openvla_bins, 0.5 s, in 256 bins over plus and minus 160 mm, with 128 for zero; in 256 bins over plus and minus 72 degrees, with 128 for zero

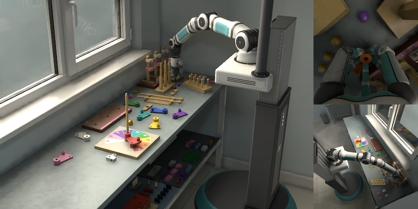R 125 -182 3100, 0 91 42, -74 -28 61, 25, tips 0 -20 146, 20 -7 147, 12 17 147, -13 17 147, -20 -6 146. Base. Camera 1865, 0 -91 -41

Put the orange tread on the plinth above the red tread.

146 83 90 128 129 128 17 128 126 130 131 127 129 129 131 130 126 131 130 125 127 130 128 128 128
